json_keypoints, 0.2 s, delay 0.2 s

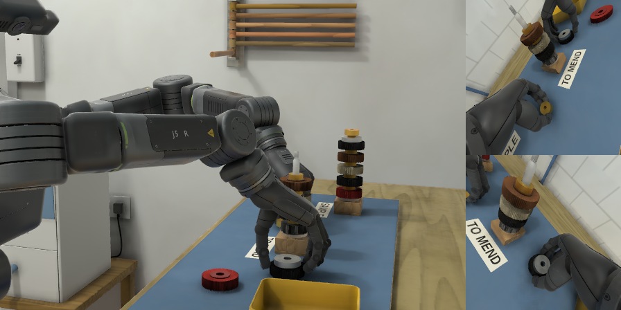R 606 6 905, -3 6 -100, 92 40 0, 51, tips 15 12 125, 21 79 126, 4 78 126, -12 71 122, -27 73 109. L 554 245 897, 0 0 -100, -81 59 0, 21, tips 15 -28 124, 24 -65 125, 7 -64 125, -10 -43 56, -22 -42 51. Camera 766 -897 1233, -26 95 -18, 96 27 1
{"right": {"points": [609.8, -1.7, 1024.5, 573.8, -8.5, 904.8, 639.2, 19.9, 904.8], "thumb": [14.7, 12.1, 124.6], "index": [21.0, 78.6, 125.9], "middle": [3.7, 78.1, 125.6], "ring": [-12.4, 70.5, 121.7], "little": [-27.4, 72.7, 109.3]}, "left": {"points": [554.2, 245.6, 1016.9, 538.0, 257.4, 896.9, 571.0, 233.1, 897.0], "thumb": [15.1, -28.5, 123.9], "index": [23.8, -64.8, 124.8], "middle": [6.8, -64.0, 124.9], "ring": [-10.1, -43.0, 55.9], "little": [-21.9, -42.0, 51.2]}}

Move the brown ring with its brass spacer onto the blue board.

{"right": {"points": [610.9, -1.1, 1090.8, 568.6, -14.9, 971.2, 645.4, 26.7, 971.0], "thumb": [14.7, 5.1, 124.6], "index": [21.0, 87.3, 125.7], "middle": [3.7, 86.9, 125.4], "ring": [-12.4, 88.3, 121.7], "little": [-27.5, 89.5, 109.3]}, "left": {"points": [554.1, 245.9, 1015.4, 543.9, 253.4, 895.4, 564.5, 238.3, 895.4], "thumb": [17.5, -44.5, 119.2], "index": [22.0, -53.7, 121.3], "middle": [6.7, -59.9, 123.6], "ring": [-10.2, -43.2, 55.7], "little": [-21.3, -41.3, 51.4]}}
